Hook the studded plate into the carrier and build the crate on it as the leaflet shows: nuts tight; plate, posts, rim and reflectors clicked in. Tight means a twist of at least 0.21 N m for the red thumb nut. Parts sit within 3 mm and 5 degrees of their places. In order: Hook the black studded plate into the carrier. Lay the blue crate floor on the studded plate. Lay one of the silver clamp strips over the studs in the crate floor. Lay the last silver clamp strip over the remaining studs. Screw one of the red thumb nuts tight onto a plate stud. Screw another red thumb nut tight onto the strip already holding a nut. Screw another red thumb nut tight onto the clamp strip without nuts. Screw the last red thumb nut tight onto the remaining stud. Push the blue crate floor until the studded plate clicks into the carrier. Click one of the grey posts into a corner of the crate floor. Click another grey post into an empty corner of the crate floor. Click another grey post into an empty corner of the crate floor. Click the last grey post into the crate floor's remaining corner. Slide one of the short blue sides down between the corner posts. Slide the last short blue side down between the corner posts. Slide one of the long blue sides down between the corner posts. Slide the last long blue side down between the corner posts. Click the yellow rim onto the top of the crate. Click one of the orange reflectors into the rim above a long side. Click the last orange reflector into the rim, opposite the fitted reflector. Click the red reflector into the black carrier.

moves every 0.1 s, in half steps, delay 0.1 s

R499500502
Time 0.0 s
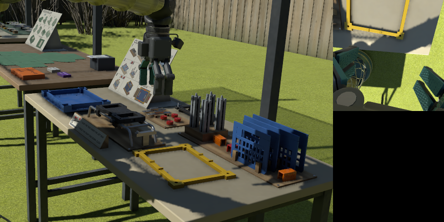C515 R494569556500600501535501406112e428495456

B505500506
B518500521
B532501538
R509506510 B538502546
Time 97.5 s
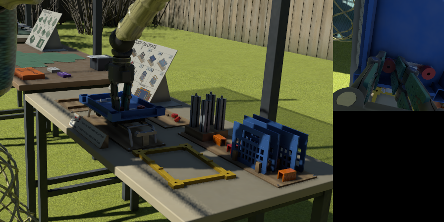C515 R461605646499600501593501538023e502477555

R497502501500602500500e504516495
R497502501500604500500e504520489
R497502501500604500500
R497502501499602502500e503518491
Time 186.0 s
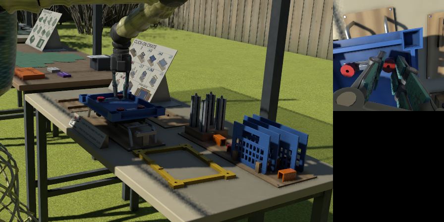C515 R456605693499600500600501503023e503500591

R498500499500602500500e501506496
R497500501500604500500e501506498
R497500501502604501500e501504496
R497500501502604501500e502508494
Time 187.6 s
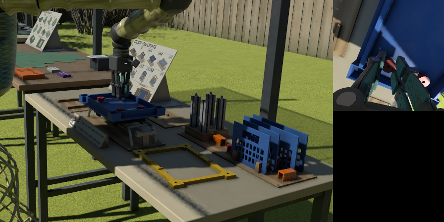C515 R456605693499600501426499433023e503504590

R497502501502498501510
R499502502502492501508
R499502502500458500500e499500502
R499500502501420498500e499500504
R500500500500402500500
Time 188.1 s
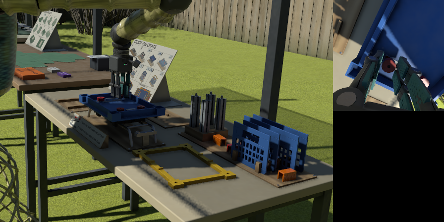C515 R456605693498600501436500423031e503505590

R500498500500400500500e499490504
R500498500500400500500e499496502
R500500500500402500500e499496502
R500500500500402500500e499494504
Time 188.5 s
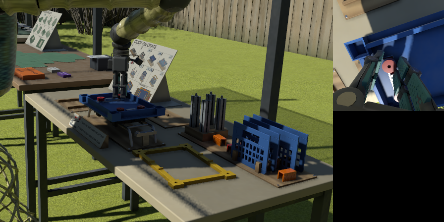C515 R456605693498600501506501400031e503503590

R500498500498402499500e498494506
R500498500499402497500e498492506
R500500500500400500500e498494506
R500500500500400500500e499494502
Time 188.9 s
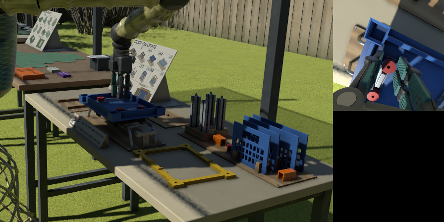C515 R456605693499600500572501430031e503502591

R500500500500400500500e499494502
R498500499500400500500e499494504
R500500500500402500500e499494504
R500500500500402500500e499496502
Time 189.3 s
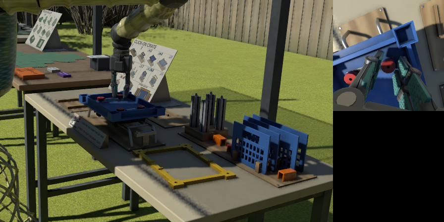C515 R456605693499600500600501500031e503500591

R499498502500400500500e499496504
R497498501501400498500e499496504
R498500499501400498500e499496502
R500500500498402499500e499494504
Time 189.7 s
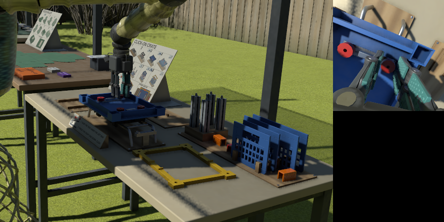C515 R456605693499600501573500568031e502499592

R500500500498402499500e499494504
R500500500500402500500e501496498
R500498500500400500500e501494498
R500500500500400500500e500496500
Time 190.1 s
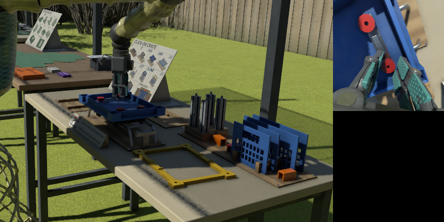C515 R456605693499600501507499600031e502498592

R499500502500402500500e500496500
R500500500498402499500e500498500
R500500500498402499500
R500500500500400500500e501494498
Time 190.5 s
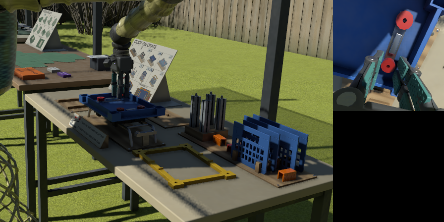C515 R456605693499600501437499578031e502498592

R500498500500400500500e501500496
R498500499500400500500e501502498
R499500502500402500500
R499500502500414500500e500498500
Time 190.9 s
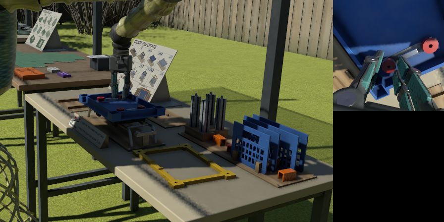C515 R456605693499600501401499513031e502497592

R498500499500450500500
R499500497
hold
hold
